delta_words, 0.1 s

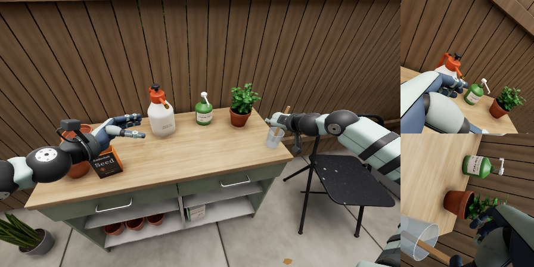R 328 439 530, 45 69 56, -78 0 62, 31, tips 13 9 91, 13 70 91, 5 36 62, -8 34 55. L -168 290 352, 92 19 36, 38 -10 -92, 81, tips 13 10 103, 18 -89 104, 3 -89 105, -11 -90 102. Camera 598, 0 67 74, 100 0 0

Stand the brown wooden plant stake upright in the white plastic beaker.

R left 17 up 20 near 31 tipaway 0 open 1t500500500i500500500m500500500r500500500 L right 0
